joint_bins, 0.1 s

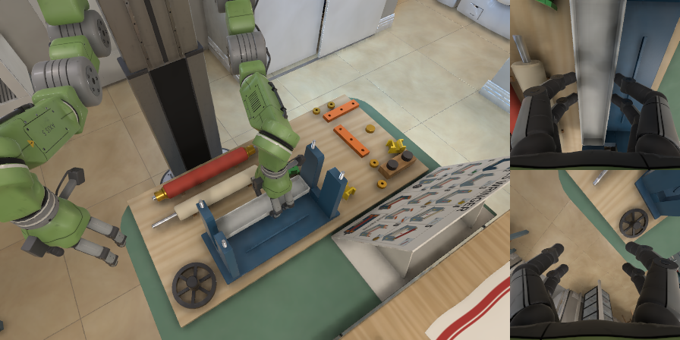R joints 20 2 78 39 105 165 36, 520 -356 259, 0 0 -100, 66 75 0, 90, tips 18 -53 147, 18 53 146, -18 53 146, -18 -53 146. L joints -19 8 39 53 138 124 -24, 532 40 69, -1 -1 -100, 100 1 -1, 51, tips 18 33 146, 18 -34 146, -18 -34 147, -18 33 147. Torso joints 835. Base. Camera 851 -181 800, -48 26 -83, 51 86 -3

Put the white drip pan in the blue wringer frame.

128 128 128 128 128 128 128 183 128 128 128 128 128 128 128 128 128 128 128 128 129 139 120 120 132 121 131 72 128 128 128 128 128 128 128 128 128 128 128 128 128 128 128 128
